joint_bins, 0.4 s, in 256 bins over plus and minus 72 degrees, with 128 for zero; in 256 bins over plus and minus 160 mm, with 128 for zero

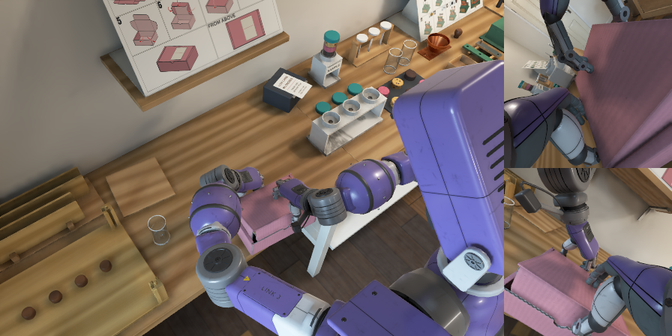R joints 65 26 -84 114 12 -94 90, 431 -18 101, 12 -2 -99, 98 -12 13, 68, tips 15 7 125, 21 89 125, 4 91 125, -13 87 122. L joints 77 20 -86 56 108 -45 -84, 565 23 51, 31 -4 -95, 12 99 0, 50, tips 15 -14 124, 22 -79 125, 4 -80 125, -12 -80 122. Torso joints 526. Base. Camera 19 439 1121, 46 -37 -81, -61 -79 2

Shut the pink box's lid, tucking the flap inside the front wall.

129 127 135 124 144 129 122 132 128 137 126 128 123 128 128 123 127 128 125 128 128 128 128 128 128 128 128 134 128 128 128 128 128 128 128 128 128 128 128 128 128 128 128 128
